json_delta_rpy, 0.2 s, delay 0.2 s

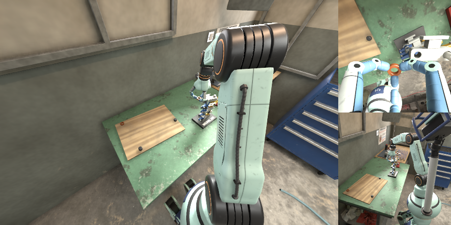R 370 -334 238, 0 0 -100, -82 -57 0, 24, tips 0 -21 132, 17 10 132, -18 10 132. Base. Head -37 47. Camera 38 162 709, 55 -42 -73, -61 -80 0

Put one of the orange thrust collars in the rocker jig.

{"arm": {"position": {"x": 0.3, "y": 0.4, "z": -0.6}, "grip": 0.07}}
